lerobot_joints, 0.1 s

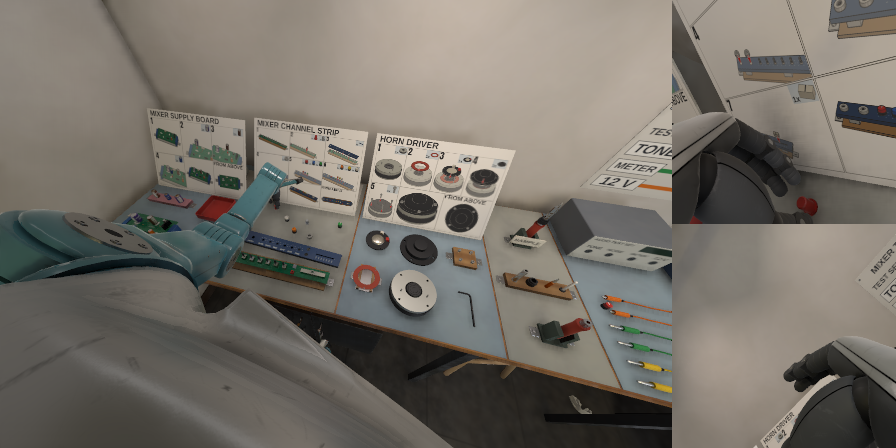R joints 9 44 20 106 121 -59 36, 438 -300 448, 0 100 10, 100 0 2, 96, tips 15 -12 123, 21 106 124, 4 106 125. L joints 25 30 8 61 -6 -67 57, 468 593 33, 0 0 -100, -33 -94 0, 25, tips 15 -26 124, 23 -66 126, 6 -67 125. Torso joints 429. Base. Head 35 50. Camera 96 44 641, 53 37 -77, 57 -82 0
{"right_j1.pos": 9.4, "right_j2.pos": 43.9, "right_j3.pos": 20.2, "right_j4.pos": 105.7, "right_j5.pos": 121.3, "right_j6.pos": -58.8, "right_j7.pos": 36.4, "right_grip.pos": 100, "right_thumb_x.pos": 15.0, "right_thumb_y.pos": -12.0, "right_thumb_z.pos": 123.1, "right_index_x.pos": 21.2, "right_index_y.pos": 105.6, "right_index_z.pos": 124.2, "right_middle_x.pos": 4.0, "right_middle_y.pos": 106.3, "right_middle_z.pos": 125.3, "left_j1.pos": 24.7, "left_j2.pos": 29.8, "left_j3.pos": 7.5, "left_j4.pos": 61.0, "left_j5.pos": -6.4, "left_j6.pos": -66.7, "left_j7.pos": 57.5, "left_grip.pos": 26, "left_thumb_x.pos": 14.7, "left_thumb_y.pos": -26.4, "left_thumb_z.pos": 124.2, "left_index_x.pos": 23.4, "left_index_y.pos": -66.5, "left_index_z.pos": 125.7, "left_middle_x.pos": 6.1, "left_middle_y.pos": -66.8, "left_middle_z.pos": 125.4, "t1.pos": 428.8, "forward.pos": 0.0, "left.pos": 0.0, "turn_left.pos": 0.0, "pan.pos": 35.0, "tilt.pos": 50.0}

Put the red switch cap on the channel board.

{"right_j1.pos": 9.4, "right_j2.pos": 43.9, "right_j3.pos": 20.2, "right_j4.pos": 105.7, "right_j5.pos": 121.3, "right_j6.pos": -58.8, "right_j7.pos": 36.4, "right_grip.pos": 100, "right_thumb_x.pos": 15.0, "right_thumb_y.pos": -12.0, "right_thumb_z.pos": 123.1, "right_index_x.pos": 21.2, "right_index_y.pos": 105.6, "right_index_z.pos": 124.3, "right_middle_x.pos": 4.0, "right_middle_y.pos": 106.3, "right_middle_z.pos": 125.3, "left_j1.pos": 25.2, "left_j2.pos": 29.3, "left_j3.pos": 7.2, "left_j4.pos": 58.2, "left_j5.pos": -7.1, "left_j6.pos": -64.3, "left_j7.pos": 58.2, "left_grip.pos": 16, "left_thumb_x.pos": 14.7, "left_thumb_y.pos": -30.9, "left_thumb_z.pos": 124.2, "left_index_x.pos": 23.4, "left_index_y.pos": -61.2, "left_index_z.pos": 125.7, "left_middle_x.pos": 6.1, "left_middle_y.pos": -62.4, "left_middle_z.pos": 125.4, "t1.pos": 428.8, "forward.pos": 0.0, "left.pos": 0.0, "turn_left.pos": 0.0, "pan.pos": 35.1, "tilt.pos": 50.0}
